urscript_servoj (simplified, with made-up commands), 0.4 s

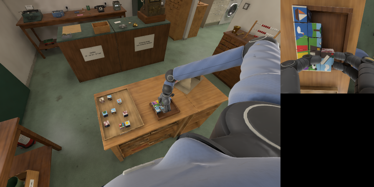R joints 76 69 -116 111 -54 -17 -46, 531 -487 75, 0 1 -100, -99 11 0, 32, tips 0 -27 159, 15 27 160, -15 27 160. Torso joints 907. Base. Head -28 50. Camera 123 -46 958, 56 -30 -77, -47 -88 0
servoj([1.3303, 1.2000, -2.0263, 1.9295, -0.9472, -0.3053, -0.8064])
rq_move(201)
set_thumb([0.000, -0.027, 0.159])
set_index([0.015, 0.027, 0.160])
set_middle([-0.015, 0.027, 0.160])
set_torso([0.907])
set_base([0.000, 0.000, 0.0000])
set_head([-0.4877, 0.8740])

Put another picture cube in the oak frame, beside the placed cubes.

servoj([1.3039, 1.1840, -2.0274, 1.9047, -0.9179, -0.3116, -0.8181])
rq_move(226)
set_thumb([0.000, -0.022, 0.156])
set_index([0.015, 0.023, 0.158])
set_middle([-0.015, 0.023, 0.158])
set_base([0.000, 0.000, -0.0004])
set_head([-0.4866, 0.8739])
